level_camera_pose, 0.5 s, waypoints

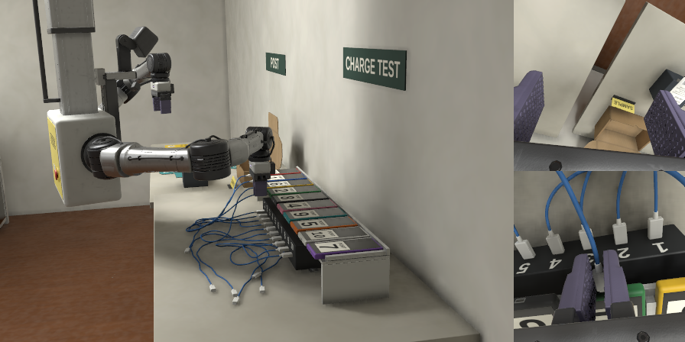R -6 491 1810, -1 100 0, -17 0 99, 12. L -369 266 2224, 0 100 0, -41 0 91, 94. Base. Camera 613, -1 23 97, 100 3 0
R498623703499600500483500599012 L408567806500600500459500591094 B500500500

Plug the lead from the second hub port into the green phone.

R500623703501600500483500599000 L409566806500600500459500591094
